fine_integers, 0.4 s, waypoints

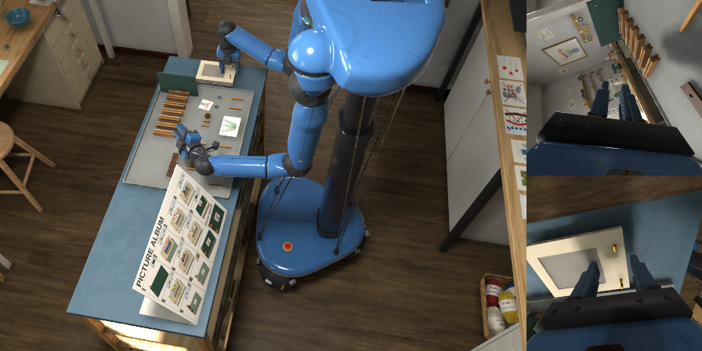R 384 -387 40, 0 0 -100, -100 8 0, 56. L 530 26 136, 58 -80 -18, 30 41 -86, 22. Base. Camera 155 1089 1510, 3 -54 -84, -100 -6 1
38443,-38731,4008,21277,-23111,-30,5611,53015,2558,13594,-1219,19930,-14050,2208,0,0,0

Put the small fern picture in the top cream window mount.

38380,-38147,9085,20668,-23665,-3,8611,53017,2558,13595,-1221,19930,-14050,2208,-3,-1,-1
